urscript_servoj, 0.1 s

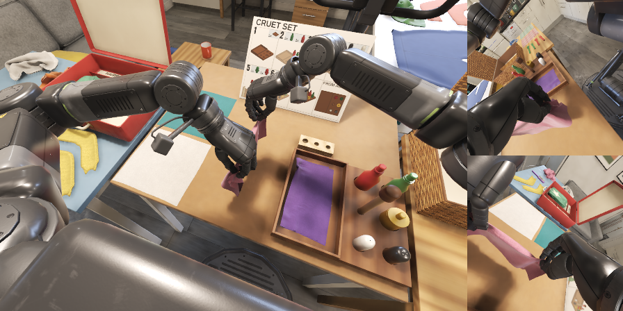R joints 85 11 -83 77 98 -60 -27, 479 104 192, -1 0 -100, 3 100 0, 0, tips 15 44 122, 20 57 125, 4 54 125, -12 50 121, -28 53 109. L joints 68 57 -67 132 95 -65 -22, 298 107 191, 0 0 -100, 3 100 0, 0, tips 16 -45 122, 21 -58 125, 4 -54 124, -13 -51 122, -28 -53 110. Torso joints 290. Base. Head 20 54. Camera 81 27 607, 51 20 -84, 34 -94 -1
servoj([1.4890, 0.1989, -1.4505, 1.3441, 1.7179, -1.0472, -0.4786]) # right
rq_move(255) # right
set_thumb([0.015, 0.044, 0.122]) # right
set_index([0.020, 0.057, 0.125]) # right
set_middle([0.004, 0.054, 0.125]) # right
set_ring([-0.012, 0.050, 0.121]) # right
set_little([-0.028, 0.053, 0.109]) # right
servoj([1.1871, 0.9933, -1.1694, 2.3050, 1.6519, -1.1418, -0.3782]) # left
rq_move(255) # left
set_thumb([0.016, -0.045, 0.122]) # left
set_index([0.021, -0.058, 0.125]) # left
set_middle([0.004, -0.054, 0.124]) # left
set_ring([-0.013, -0.051, 0.122]) # left
set_little([-0.028, -0.053, 0.110]) # left
set_torso([0.290])
set_base([0.000, 0.000, 0.0000])
set_head([0.3506, 0.9481])

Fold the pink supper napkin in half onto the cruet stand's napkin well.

servoj([1.4900, 0.2003, -1.4500, 1.3448, 1.7177, -1.0481, -0.4778]) # right
set_thumb([0.017, 0.056, 0.117]) # right
set_index([0.020, 0.047, 0.121]) # right
set_middle([0.004, 0.049, 0.123]) # right
set_ring([-0.012, 0.051, 0.121]) # right
servoj([1.1908, 0.9896, -1.1680, 2.3039, 1.6541, -1.1450, -0.3746]) # left
set_thumb([0.017, -0.055, 0.117]) # left
set_index([0.020, -0.046, 0.121]) # left
set_middle([0.004, -0.052, 0.123]) # left
set_head([0.3483, 0.9481])
